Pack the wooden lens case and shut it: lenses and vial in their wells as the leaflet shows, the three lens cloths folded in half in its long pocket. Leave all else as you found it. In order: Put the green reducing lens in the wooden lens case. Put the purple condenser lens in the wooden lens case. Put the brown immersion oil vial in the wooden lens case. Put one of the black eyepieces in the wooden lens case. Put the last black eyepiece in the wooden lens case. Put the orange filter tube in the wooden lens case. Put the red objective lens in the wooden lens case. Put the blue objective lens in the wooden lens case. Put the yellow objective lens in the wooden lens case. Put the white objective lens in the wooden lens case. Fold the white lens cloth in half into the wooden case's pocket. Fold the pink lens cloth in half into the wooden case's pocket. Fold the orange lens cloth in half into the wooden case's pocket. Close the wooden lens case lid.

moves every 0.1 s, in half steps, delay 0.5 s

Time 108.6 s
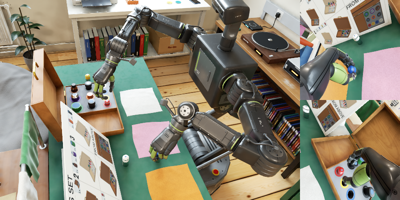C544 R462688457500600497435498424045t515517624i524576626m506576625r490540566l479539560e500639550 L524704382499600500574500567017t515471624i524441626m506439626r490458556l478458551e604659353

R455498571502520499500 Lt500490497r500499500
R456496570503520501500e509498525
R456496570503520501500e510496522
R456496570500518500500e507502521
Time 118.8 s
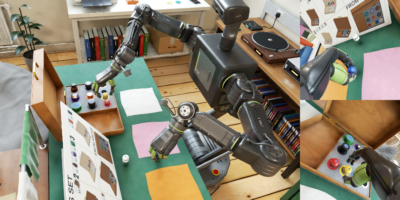C544 R460701464497600496405496470041t515519624i524574625m506575625r490540564l478539558e500638547 L523704382499600500574500567017t514472624i524441625m506440625r490457556l478458551e604659353

R501466502 L501454502
R500450504 L502434504e495474503
R500440509 L496422509
R500436516e513472516 L488420520t502487497i499506498m500506497
R501446531500496500500e516476532 L477436538500502500500t502485497i499507498m500507497
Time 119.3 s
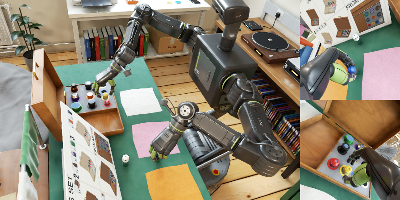C544 R460700464497600496405496470041t515519624i524574625m506575625r490540566l478539559e500637548 L523703382500600500574500567017t514472624i524441625m506440625r490457556l478458551e604658353

R502462549500484500500e517490555 L463462557500508500500t502485496i499507497
R503478563500474500500e517506573 L454484569499512498500
R503486567500470500500 L449492574499512498500
R503492567500470500500 L449498574500512500500
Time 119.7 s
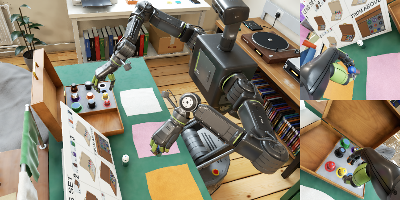C544 R460690465497600496405496470041t515519624i524574625m506575625r490540566l478539559e503633550 L523690383499600500574501567017t514472624i524441625m506440625r490457556l478458551e601653354

R503494567501470502500 L451498573500514500500
R503494567501470502500 L453498572498514501500
R506494568502468499500 L451496573499514503500
R504494569502468499500 L451498573501514502500
